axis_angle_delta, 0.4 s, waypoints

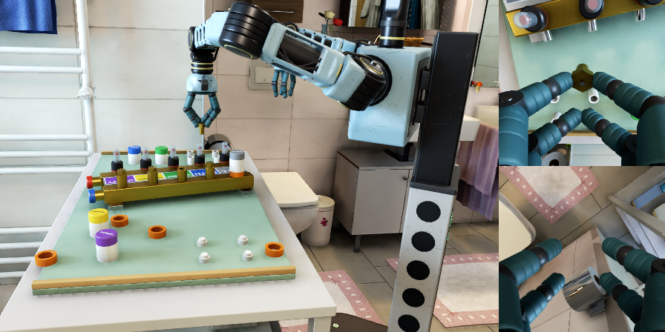R 473 -309 188, 0 0 -100, -1 100 0, 34, tips 18 -25 131, 19 25 131, -19 25 131, -19 -24 131. L 507 197 165, 1 0 -100, 80 60 1, 13, tips 19 15 130, 19 -14 131, -19 -7 128, -19 6 128. Base. Camera -156 1220 432, 42 -85 -31, -89 -46 4

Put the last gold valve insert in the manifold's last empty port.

right position: 0.0 0.0 0.0; rotation: -0.91 -0.42 -0.04 0.1; gripper: 3.3; thumb: 0.0 0.0 0.0; index: 0.0 0.0 0.0; middle: 0.0 0.0 0.0; ring: 0.0 0.0 0.0
left position: -4.4 14.9 0.5; rotation: 0.01 0.04 1.00 11.0; gripper: 0.0; thumb: 0.0 -0.7 -0.2; index: 0.0 1.2 -0.5; middle: 0.0 0.4 -0.2; ring: 0.0 -0.4 -0.2
base: 0.0 0.0 0.0
